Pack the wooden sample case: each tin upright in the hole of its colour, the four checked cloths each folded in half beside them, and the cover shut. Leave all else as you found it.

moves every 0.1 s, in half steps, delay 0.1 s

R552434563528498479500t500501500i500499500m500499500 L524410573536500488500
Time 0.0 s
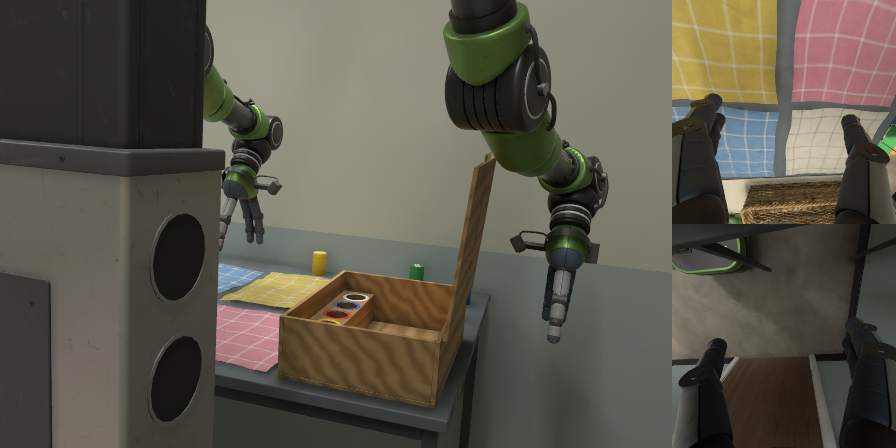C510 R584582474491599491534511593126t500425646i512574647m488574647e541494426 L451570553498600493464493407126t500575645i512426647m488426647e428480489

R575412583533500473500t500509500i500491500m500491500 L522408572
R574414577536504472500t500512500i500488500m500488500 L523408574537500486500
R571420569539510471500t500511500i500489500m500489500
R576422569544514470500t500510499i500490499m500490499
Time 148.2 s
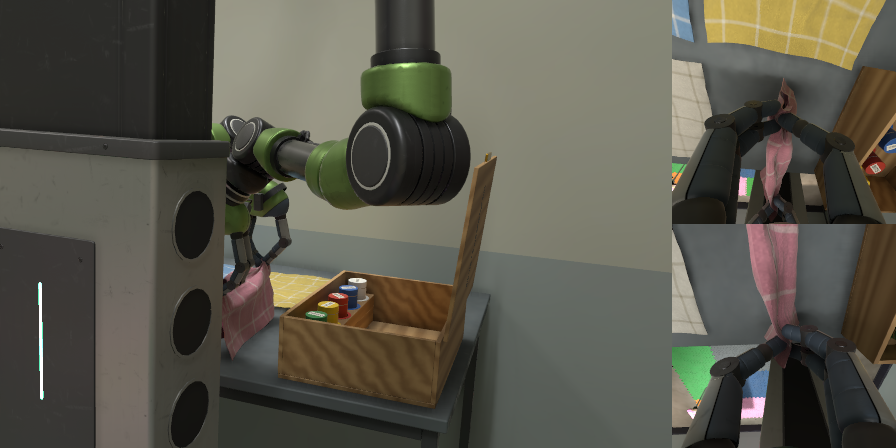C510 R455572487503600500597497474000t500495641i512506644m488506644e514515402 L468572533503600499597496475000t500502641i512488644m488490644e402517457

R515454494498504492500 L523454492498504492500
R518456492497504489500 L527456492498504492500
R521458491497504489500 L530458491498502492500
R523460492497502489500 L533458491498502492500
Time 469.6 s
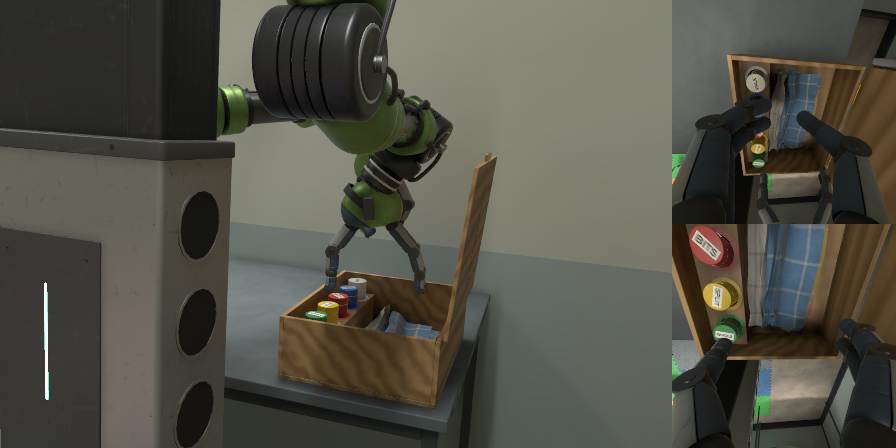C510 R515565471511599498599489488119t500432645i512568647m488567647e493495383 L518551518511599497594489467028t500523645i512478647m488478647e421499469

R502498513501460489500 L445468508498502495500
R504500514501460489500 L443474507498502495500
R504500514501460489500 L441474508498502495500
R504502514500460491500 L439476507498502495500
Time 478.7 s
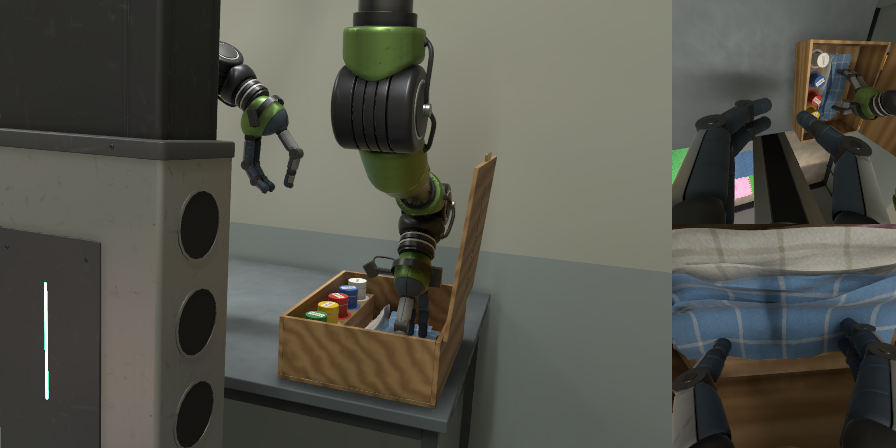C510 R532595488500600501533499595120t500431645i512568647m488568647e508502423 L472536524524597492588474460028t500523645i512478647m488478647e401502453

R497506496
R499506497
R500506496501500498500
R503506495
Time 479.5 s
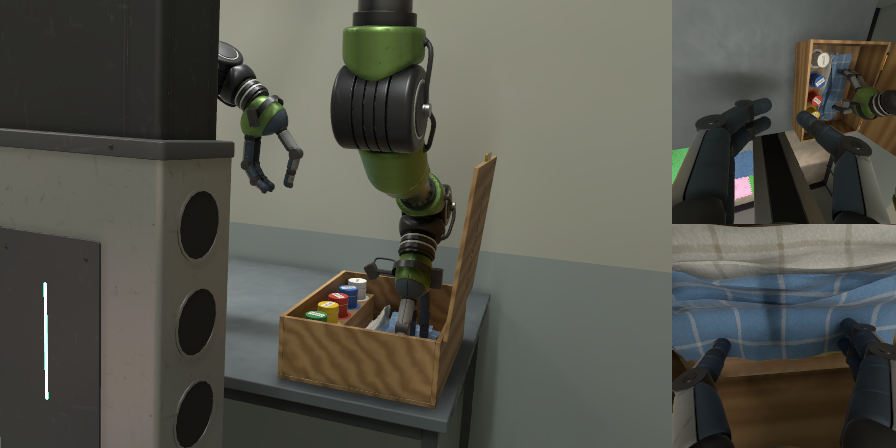C510 R533596488501600501533499594121t500430646i512568647m488568647e508502423 L472536524524597492588474461028t500523645i512478647m488478647e401502453

hold
Rt500502500
R500504496t500502500
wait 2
R497490496m500499500 Lt500504500i500496500m500496500
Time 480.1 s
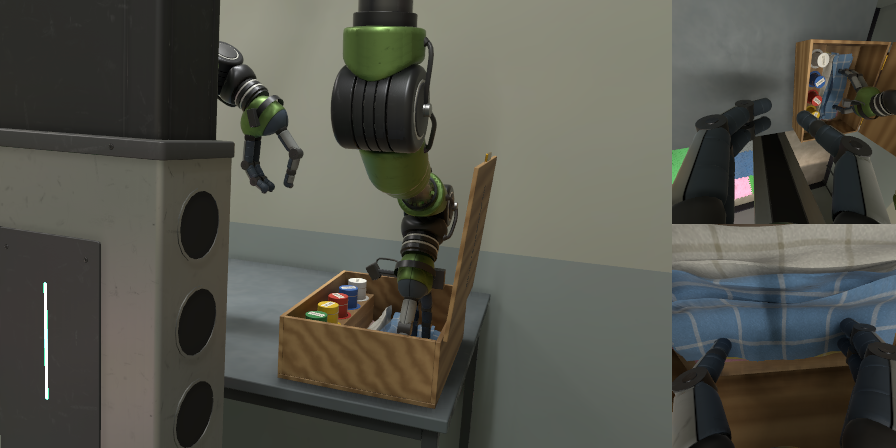C510 R533596487501600501533499594120t500431645i512568647m488568647e508502423 L472536524524597492588474460028t500523645i512478647m488478647e401502453

R495474497504500500500 Lt500508500i500492500m500492500
R488452498511500497500
R480434498519500495500t500499500
R475424495525500491500t500499500m500501500
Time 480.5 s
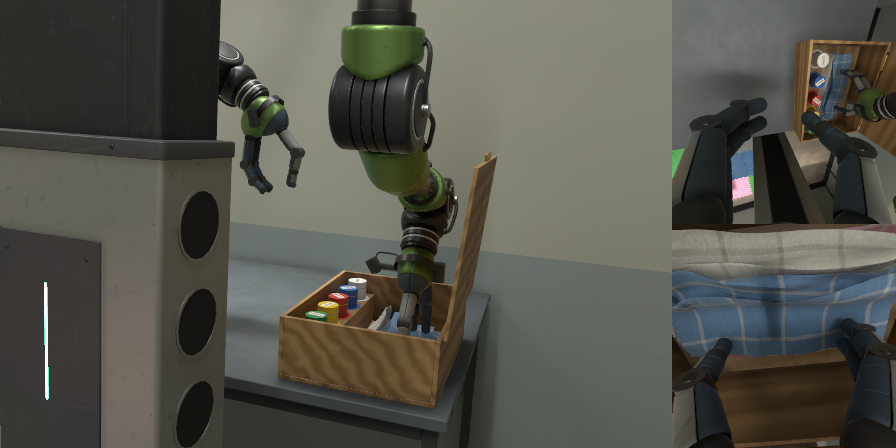C510 R533590488502600505533495594118t500432646i512568647m488567647e506502417 L472536525524597492588475461041t500530645i512471647m488472647e401502453

R472422493528502490500
R470422488528502490500
R471422482527504492500
R471424475525504491500
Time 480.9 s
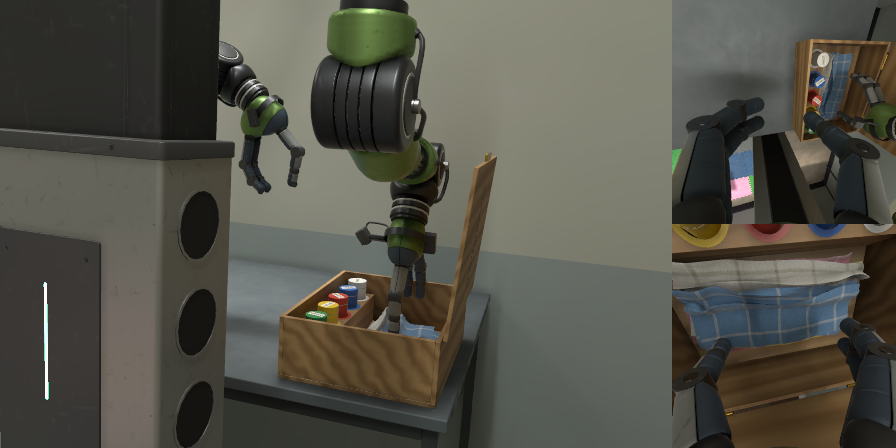C510 R528577487507598520533479592120t500431646i512568647m488568647e501501403 L472535524524597492588474460043t500531645i512470647m488471647e401502453

R471428466525506491500 L502504497
R467440452520506493500 L511508488
R465452439512506495500 L522510480501498503500
R464466430 L533514473502498505500
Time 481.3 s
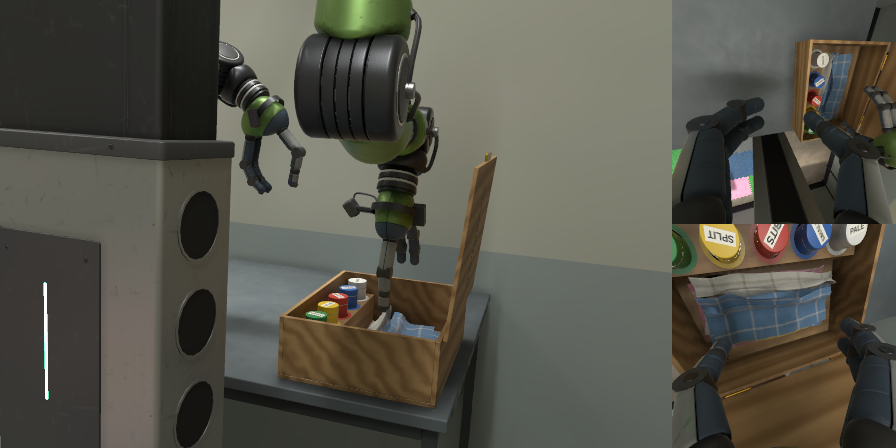C510 R524565482512594532534466587120t500431646i512568647m488568647e498497387 L473536524524597492588475461043t500531645i512470647m488470647e401502453

R462476424503504499500 L540516469501498507500
R464482421502504501500 L543516469501498507500
R462484420500506500500 L543516469502496505500
R461488419 L543518469502496505500
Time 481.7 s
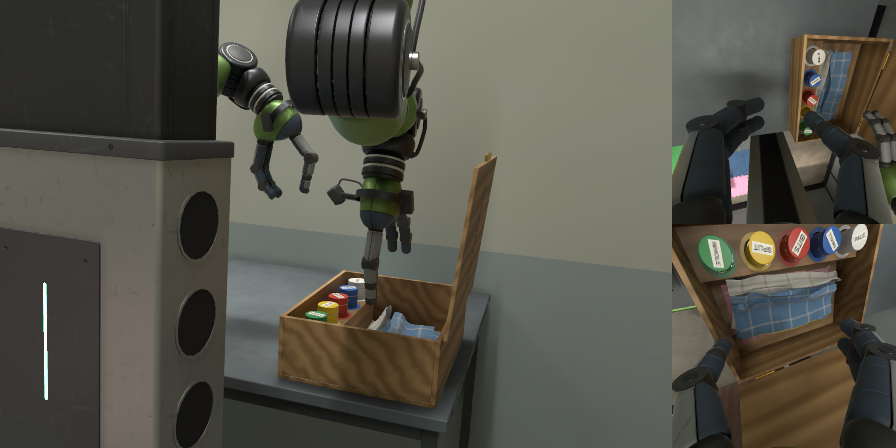C510 R518559470514593533536464586120t500431646i512568647m488568647e498491373 L480538520520598493590478462043t500531645i512470647m488470647e400502453

R461490419499504502500 L546522466502496505500
R461496419496504503500 L553526463502498505500
R461500419494504503500 L560532458502498508500
R458502419492504502500 L565536456502498508500
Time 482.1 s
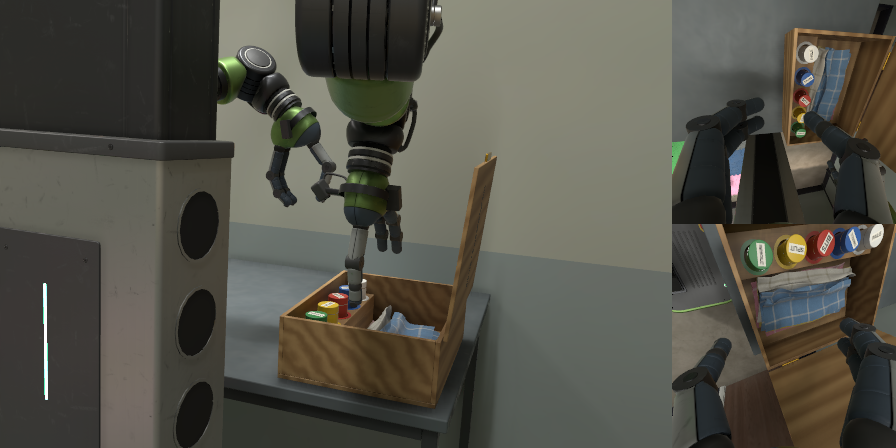C510 R512557457514594532539465585120t500431646i512568647m488568647e501483361 L488541515517598494591482463043t500531645i512470647m488470647e401502455

R456504418491504504500 L568540455502498508500
R453506419491504504500 L568542455503496506500
R453506419492504507500 L568540455503496506500
R451506420492502507500 L566542454503498506500
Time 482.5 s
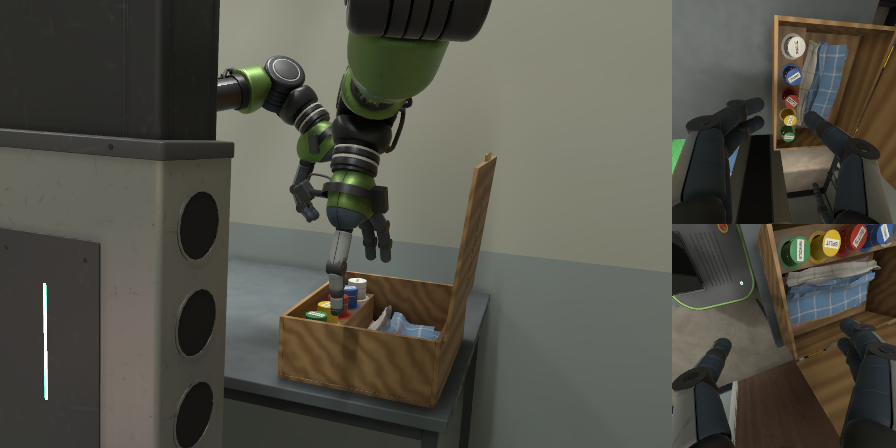C510 R507557444513596526542471586120t500431646i512568647m488568647e513476353 L499547508512599496593487464043t500531645i512470647m488470647e405502458

R450504422492502507500 L566542454502498508500
R456504439 L564546455502498508500
R464504462495500502500 L563548457502498508500
R472504480497500501500 L560550458502498508500
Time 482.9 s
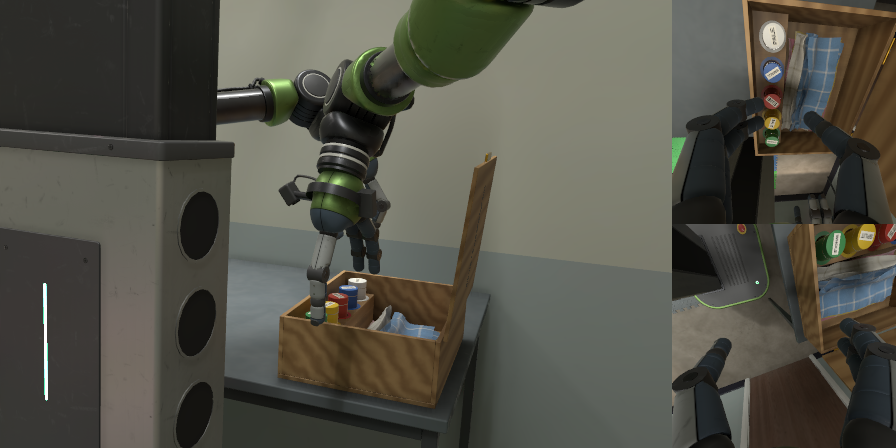C510 R502557433510597522545476586120t500431646i512568647m488568647e531471352 L510554501507600497594492466043t500531645i512470647m488470647e411501461

R474504490 L557552459504498509500
L557552459504498509500
L555552459504498509500
L547544464502498508500
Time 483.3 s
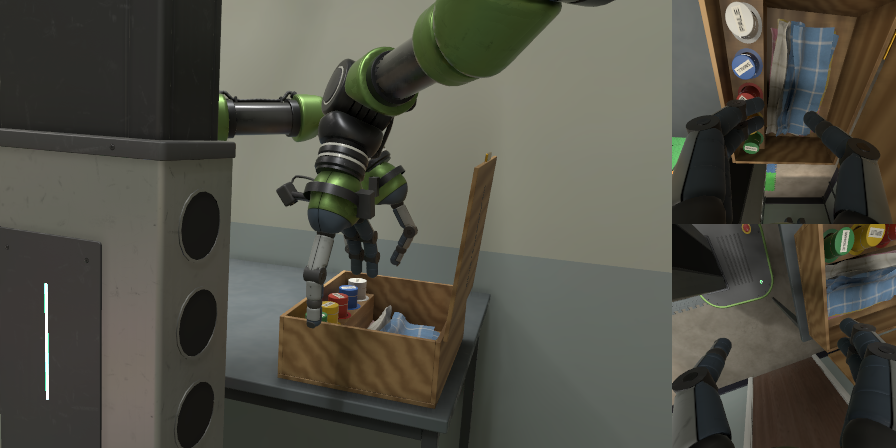C510 R502557432509597521545477586120t500431646i512568647m488568647e532471352 L520563495502600499594498467043t500531645i512470647m488470647e421500463

L539534471
L522522480501500503500
hold
hold
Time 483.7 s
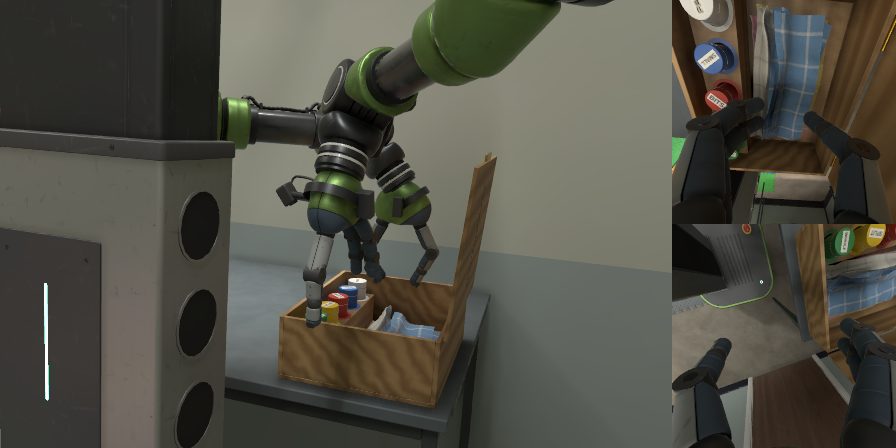C510 R502557432509597521545477586120t500431646i512568647m488568647e531471352 L527568491498600500594502467043t500531645i512470647m488470647e426498464

hold
hold
hold
R477508492 L497506496
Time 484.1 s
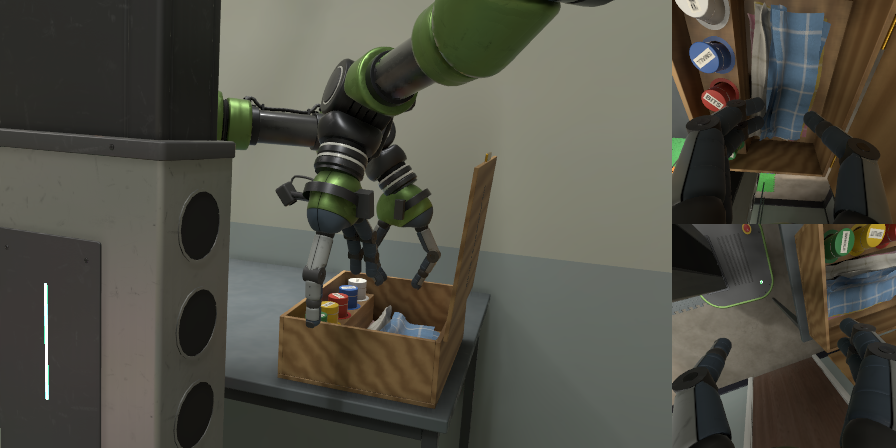C510 R502557432509597521545477586120t500431646i512568647m488568647e531471352 L527568491499600500594501467043t500531645i512470647m488470647e426499464

R477522492e419556514 L497518496e538504523
R477540492e419574514 L497536496e538522523
R478556495e416590515 L497554496e539536524
R478564495e416594515 L497560496e539540524
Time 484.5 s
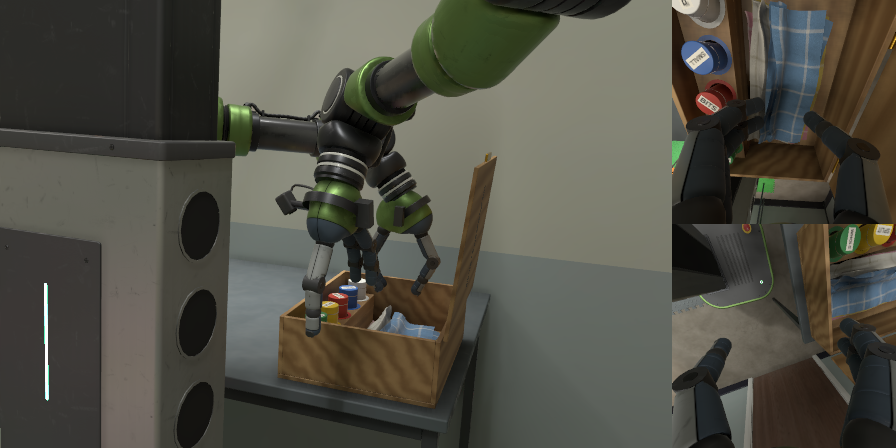C510 R502562432509597521545477586120t500431646i512568647m488568647e531476352 L527574491498600500594501467043t500531645i512470647m488470647e427503464

R478562495e416594515 L497558496e539540524
R478550495e418590512 L497548496e536540522
R478532495e421574511 L497530496e535526524
hold
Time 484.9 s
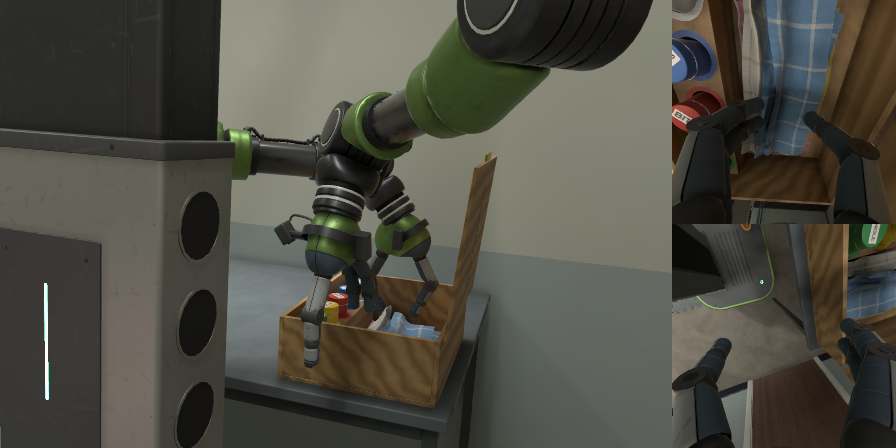C510 R502570432509597521545477586120t500431646i512568647m488568647e531484352 L527582491498600500594501467043t500531645i512470647m488470647e427511464

hold
hold
hold
L497508496t500495500i500505500m500506500
L497512496502500501500
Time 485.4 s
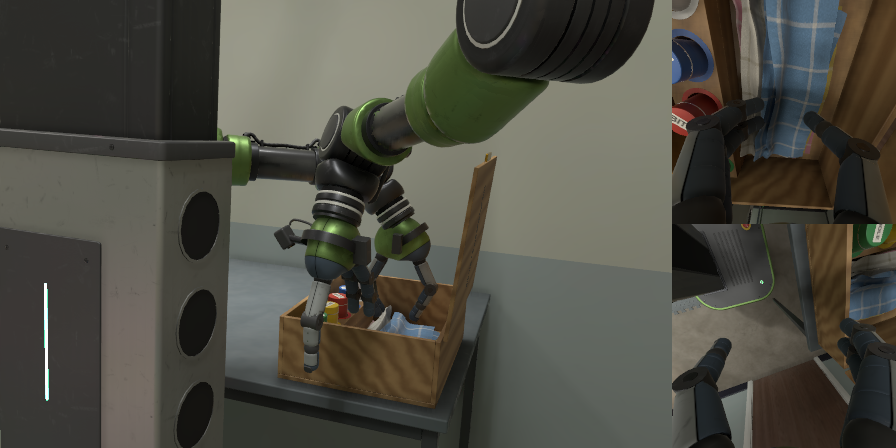C510 R502571432509597521545477586120t500431646i512568647m488568647e531485352 L527582491498600500594501467042t500530645i512471647m488471647e427512464

L496520495t500495500i500505500
L493526496t500494499i500505499m500505499
L493532496502500501500t500499500i500501500m500501500
L495532497503500504500
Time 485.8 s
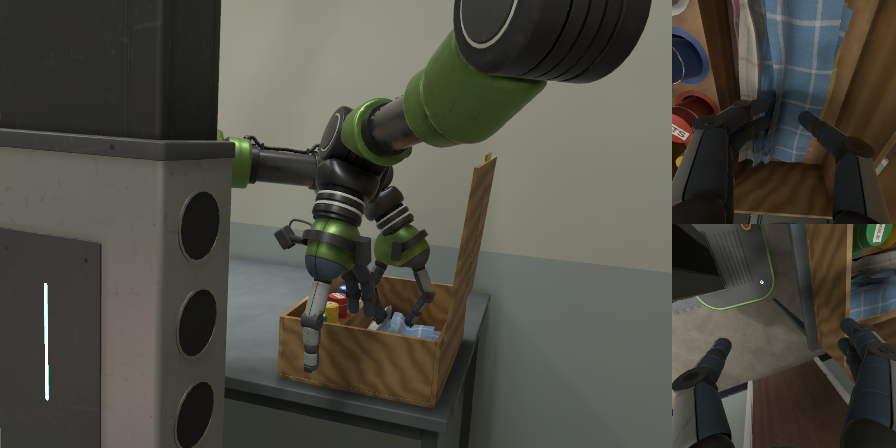C510 R502571432509597521545477586120t500431646i512568647m488568647e530485352 L526586491498600501594502467029t500524645i512477646m488477647e427512464

L496528495
L496522495m500499500
hold
hold
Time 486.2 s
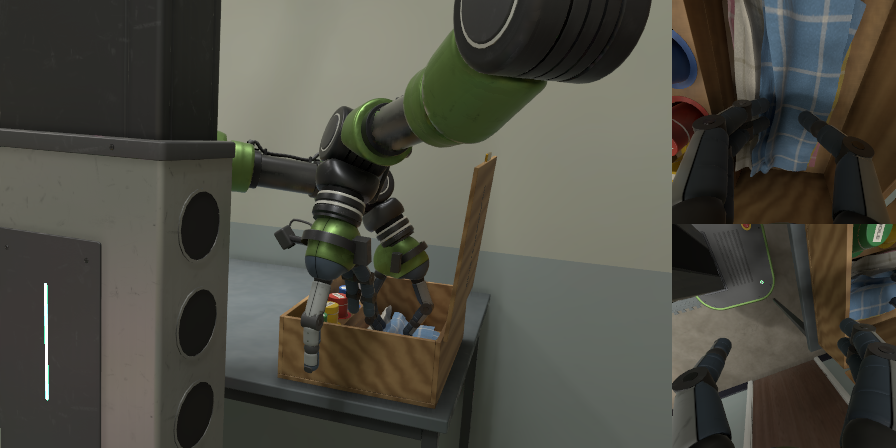C510 R502571432509597521545477586120t500431646i512568647m488568647e530485352 L526590491496600501594504467032t500525645i512476647m488477647e428512464

hold
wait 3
L496498495
hold
hold
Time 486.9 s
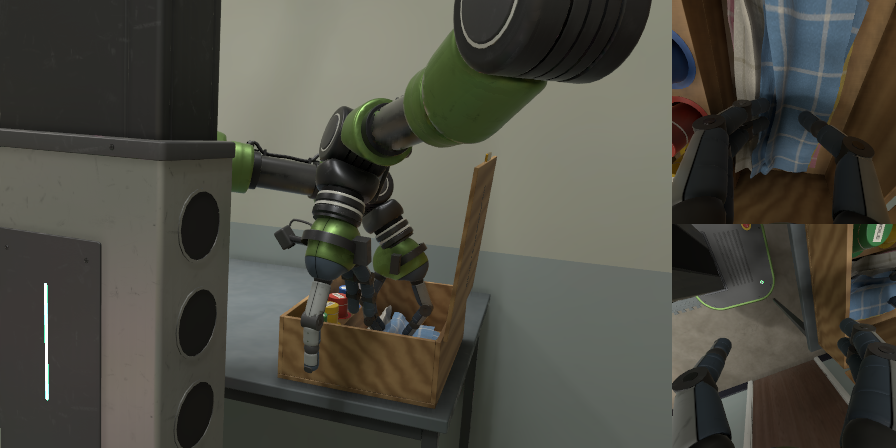C510 R502571432509597521545477586120t500431646i512568647m488568647e530485352 L526590491496600501594504467032t500525645i512476647m488476647e428512464

hold
L497504496
L497506496
L499510497
L499514497
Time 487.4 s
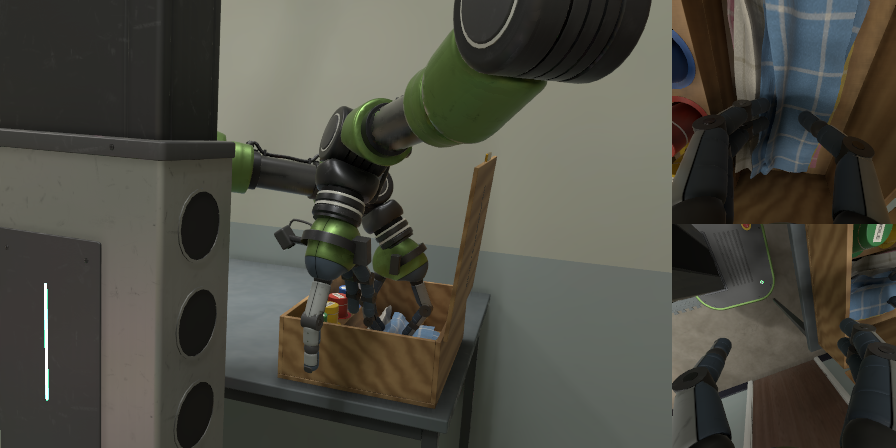C510 R502571432509597521545477586120t500431646i512568647m488568647e530485352 L526591491496600501594504467032t500525645i512476647m488476647e428512464

L499516497
L497516496
L497516496
L497514496
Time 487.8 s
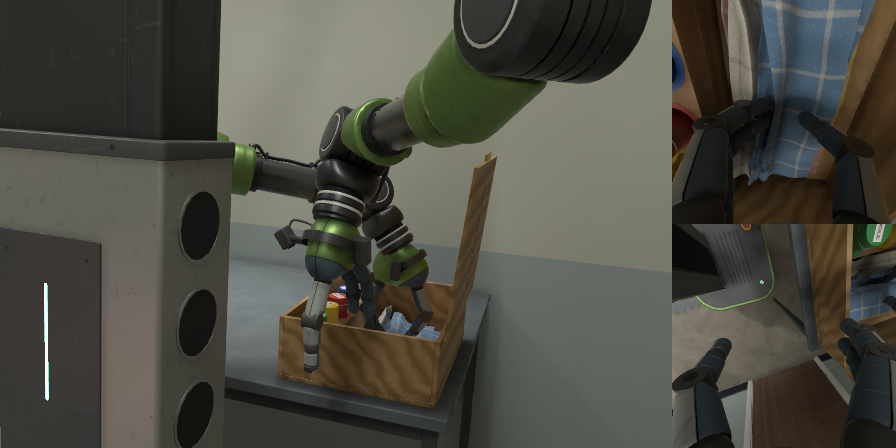C510 R502571432509597521545477586120t500431646i512568647m488568647e530485352 L526593491496600501594504467032t500525645i512476647m488476647e430511465

L498512495
L497510494
hold
L497504496
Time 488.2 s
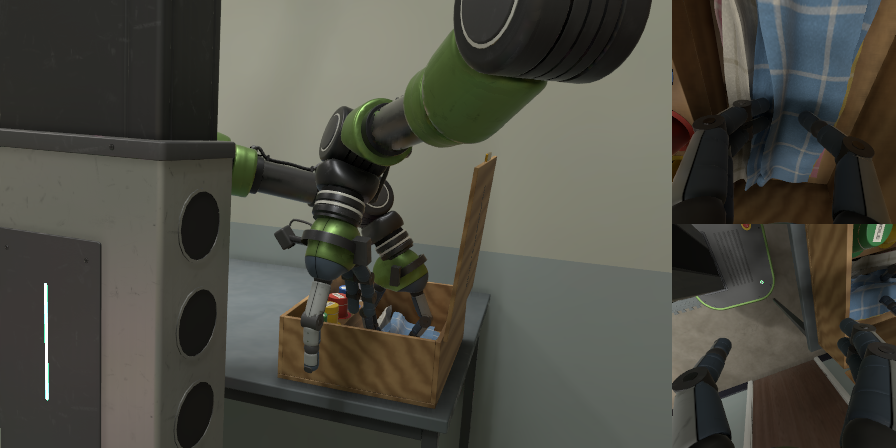C510 R502571432509597521545477586120t500431646i512568647m488568647e530485352 L526595491496600501594504467032t500525645i512476647m488476647e430511465

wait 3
L496500495500500500500
hold
L496502495
L497504496498500499500
L497506496
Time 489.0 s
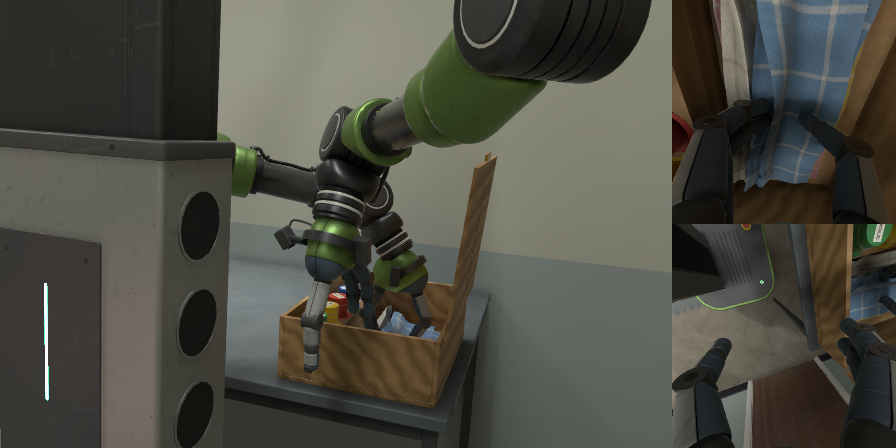C510 R502571432509597521545477586120t500431646i512568647m488568647e530485352 L526595491497600501594504467032t500525645i512476647m488476647e430511465

hold
Lt500501501
L496502495
hold
Lt500502501
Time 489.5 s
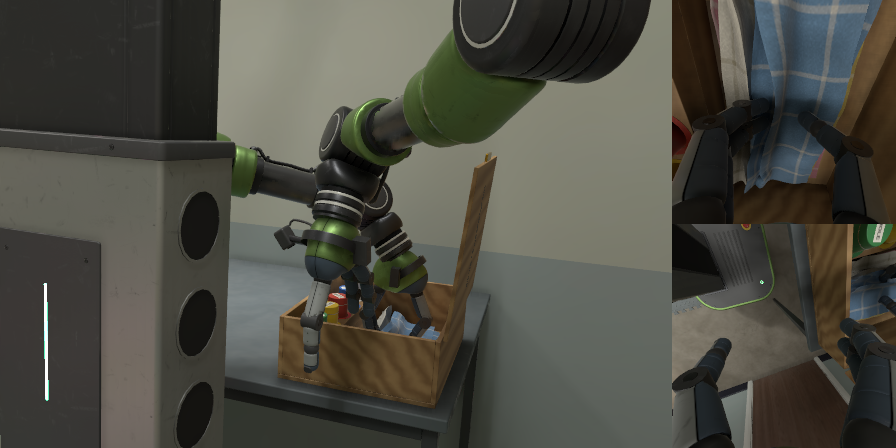C510 R502571432509597521545477586120t500431646i512568647m488568647e530485352 L526596491497600500594503467031t500524646i512476647m488476647e430511465

Lt500511500i500492500m500492500
Lt500515500i500490500m500490500
Lt500516500
Lt500513500i500494500m500494500
Li500496500
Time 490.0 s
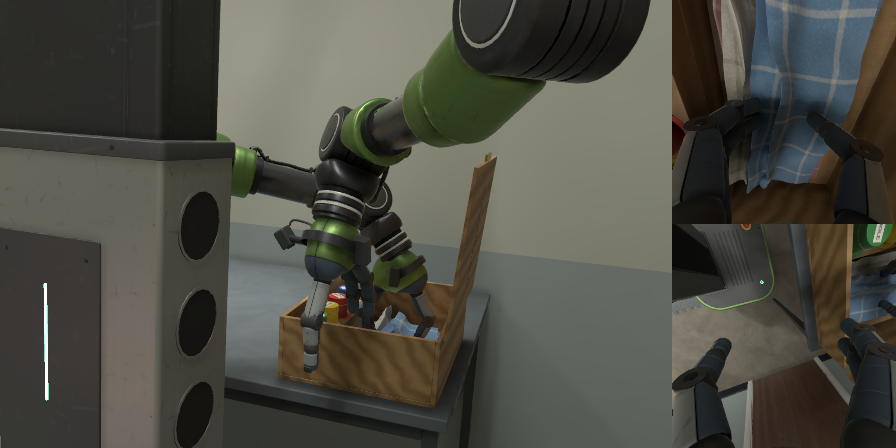C510 R502571432509597521545477586120t500431646i512568647m488568647e530485352 L526596491497600500594502467053t500538645i512467647m488467647e430511465

Lm500499500
Lt500503500i500500499m500501500
L495504497t500493499i500506499m500506499
Lt500485498i500511498m500511498
Lt500480497i500515498m500514497
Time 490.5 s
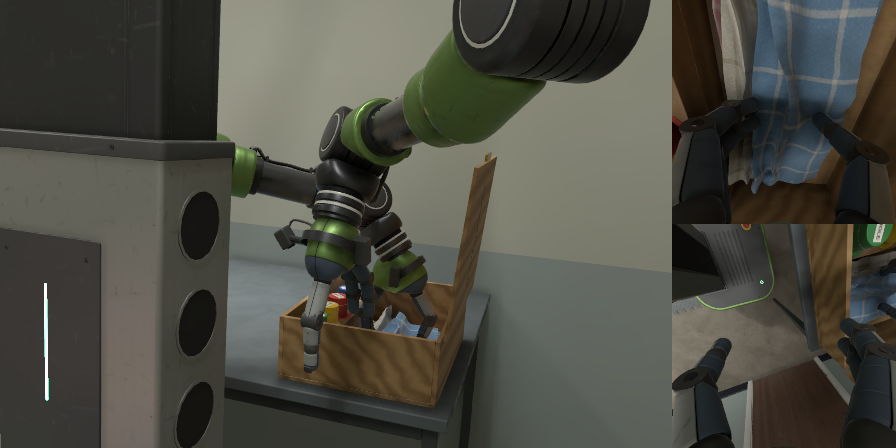C510 R502571432509597521545477586120t500431646i512568647m488568647e530485352 L526596491498600500594502467052t500538645i512468646m488469646e430511465

L493502496t500485498
Lt500493500i500507500m500506500
hold
Lt500501501i500501501
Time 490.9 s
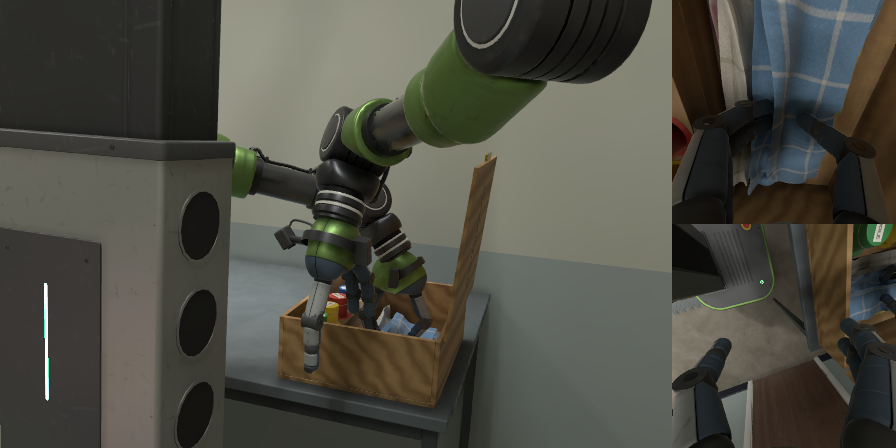C510 R502571432509597521545477586120t500431646i512568647m488568647e530485352 L526596491497600500594503467024t500522643i512481645m488481645e430511465

Lt500501501m500501501
Lt500502501i500500501m500500501
Li500499501
hold
Lt500509502i500490501m500489501
Li500487501m500487501
Lt500508501m500488501
Li500493500m500493500
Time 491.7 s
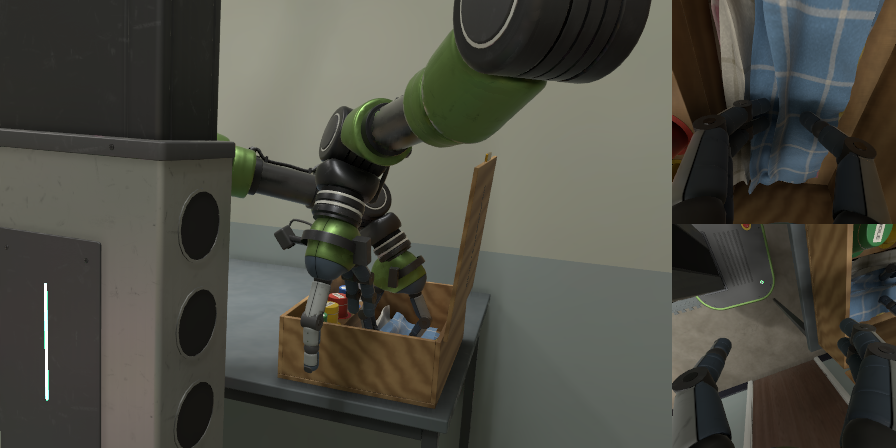C510 R502571432509597521545477586120t500431646i512568647m488568647e530485352 L526596491497600500594503467039t500528645i512472647m488472647e430511465

hold
hold
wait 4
L497502496501500498500
hold
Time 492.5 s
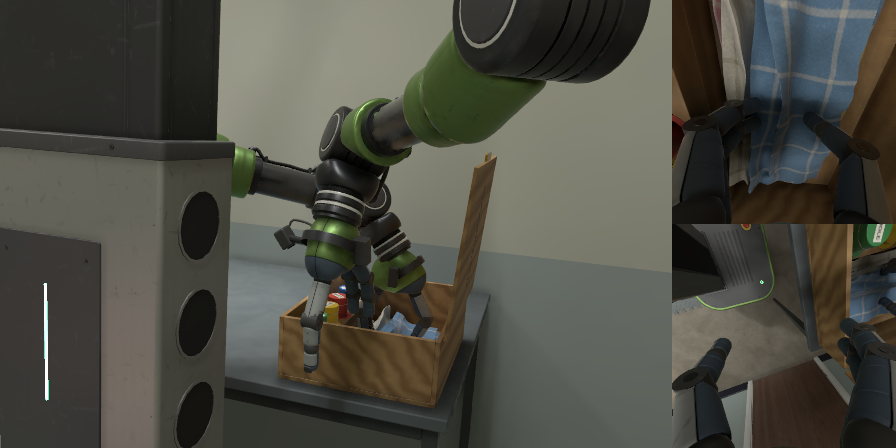C510 R502571432509597521545477586120t500431646i512568647m488568647e530485352 L526596491497600500594503467045t500530645i512468647m488468647e430511465

L496504495500500496500
hold
L496504495499500497500
hold
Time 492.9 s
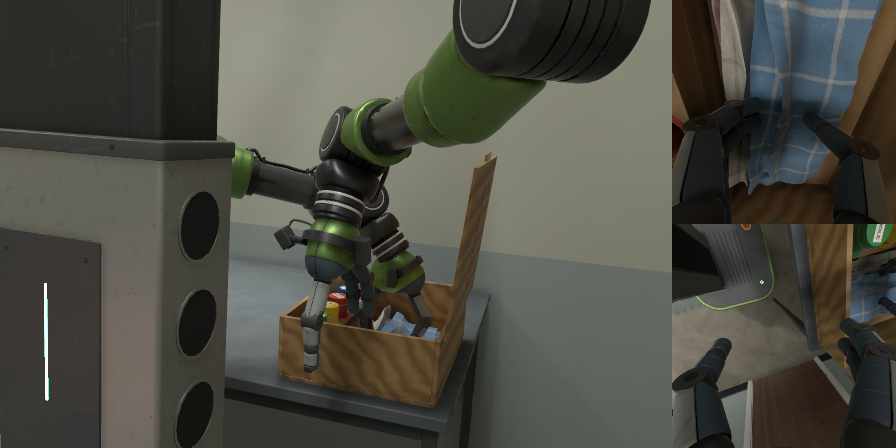C510 R502571432509597521545477586120t500431646i512568647m488568647e530485352 L526596491500600500595500467045t500530645i512468646m488468646e429511465

hold
hold
L497504496500500500500
hold
Lt500509500i500488500m500488500
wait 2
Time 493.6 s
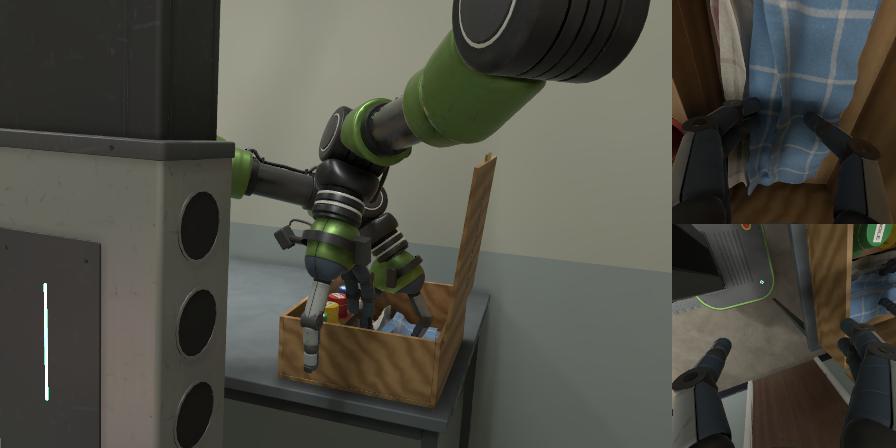C510 R502571432509597521545477586120t500431646i512568647m488568647e530485352 L526596491500600500595500468053t500534645i512463647m488463647e429511465

hold
L495502497
hold
hold
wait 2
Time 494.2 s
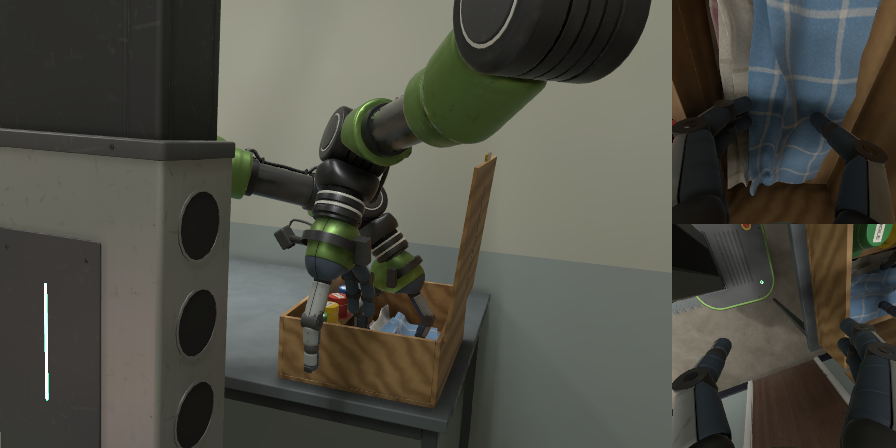C510 R502571432509597521545477586120t500431646i512568647m488568647e530485352 L526596491500600500595500468064t500538645i512457646m488456646e429511465

hold
L496498495
L496494495
L496486495
L496482495
L496480495
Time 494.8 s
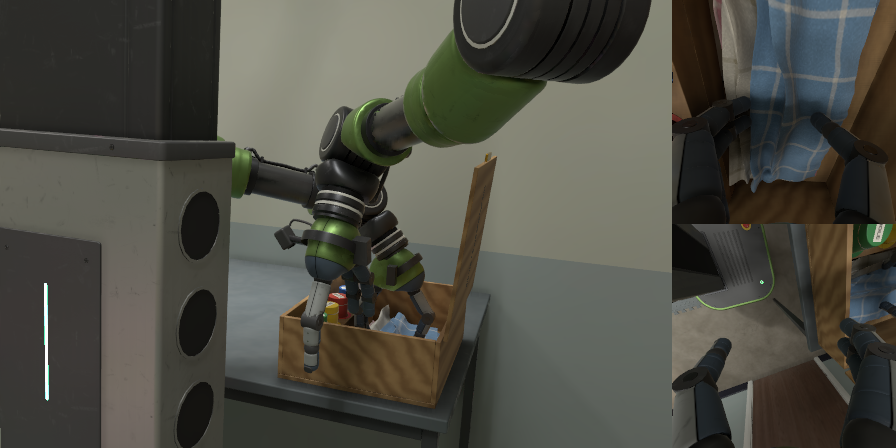C510 R502571432509597521545477586120t500431646i512568647m488568647e530485352 L526594491500600500595500468066t500539645i512456646m488456646e428512465

L496484495
L497490496
hold
hold
